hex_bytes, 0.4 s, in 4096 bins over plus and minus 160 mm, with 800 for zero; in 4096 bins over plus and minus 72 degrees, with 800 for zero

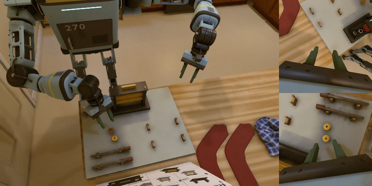R -115 802 420, 31 90 -31, -72 0 -69, 44. L 260 692 613, -22 91 -36, -86 -1 52, 44. Base. Camera 872, 4 80 60, 100 -4 0

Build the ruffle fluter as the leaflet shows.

7F380E9708008008009A780080080080080080099B800800800
